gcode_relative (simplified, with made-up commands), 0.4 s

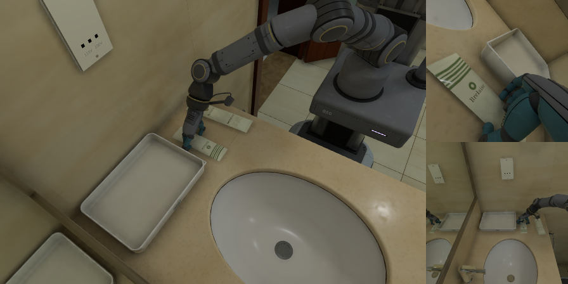R 489 -333 -1, 0 0 -100, 100 1 0, 27, tips 13 12 91, 13 66 92, 5 37 62. Camera 840 18 698, -45 -36 -82, -55 83 -6

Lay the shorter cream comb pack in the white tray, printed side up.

G91 G1 X-0.1 Y0.1 Z-0.4 A0.0 B0.0 C0.0 S11.3
M100 (thumb) -0.7 0.3 -0.9
M100 (index) -0.2 -2.1 -1.5
M100 (middle) 0.0 0.0 -5.1
